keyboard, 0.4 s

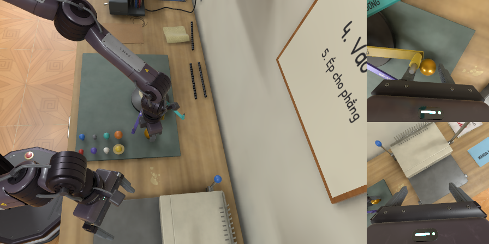R -46 703 140, 45 88 -16, -32 0 -95, 110. L 21 935 493, 0 100 0, 34 0 -94, 55. Base. Camera 984, 14 85 50, 99 -16 0

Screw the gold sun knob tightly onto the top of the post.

L> x25
